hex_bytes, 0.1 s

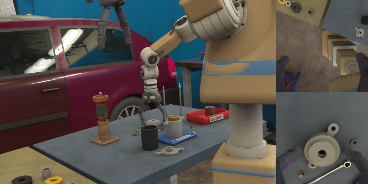R 37 448 1517, 0 100 -1, 92 0 -39, 79, tips 0 -48 146, 0 47 146. L -63 44 927, 0 100 0, 43 0 90, 126, tips 0 75 146, 0 -74 147. Base. Camera 470, -1 19 98, 100 7 0

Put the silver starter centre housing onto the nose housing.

80480080A8008008005F5800800800800800800800800800800800800000800800800800800800800800800
